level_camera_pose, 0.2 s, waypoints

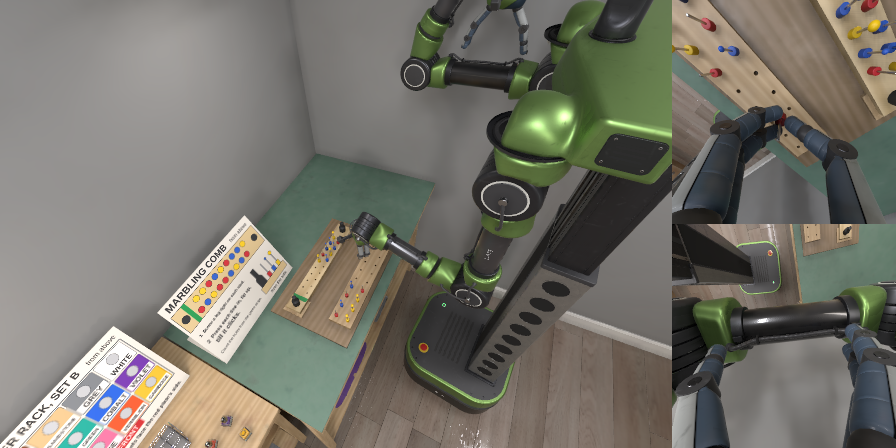R 390 373 916, 0 100 0, -83 0 55, 126, tips 0 -75 146, 12 74 147, -12 74 147. L 2 981 698, 0 100 0, -27 0 96, 1, tips 0 9 145, 12 -10 147, -12 -8 147. Base. Camera 1898, -7 76 65, 100 9 0
R597593479500600500417500555126t500500500i500500500m500500500 L501745424500600500473500596001t500500500i500500500m500500500 B500500500

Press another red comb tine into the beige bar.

L483745424500600500484500599000t500496499i500504499m500503499
